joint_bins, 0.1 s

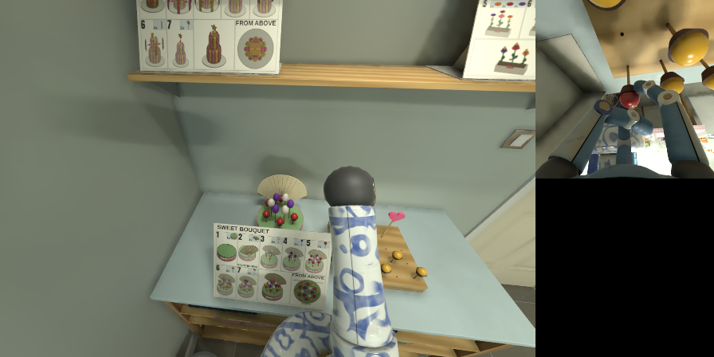R joints -12 46 -34 101 20 64 98, 425 -101 922, -39 2 -92, -59 -78 23, 36, tips 0 28 103, 22 11 151, -23 12 151. Torso joints 594. Base. Camera 25 162 1629, 76 10 -64, 12 -99 0

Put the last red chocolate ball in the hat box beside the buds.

126 123 126 127 124 134 128 38 128 128 128 128 128 128 128 128 128 128 128 128 128
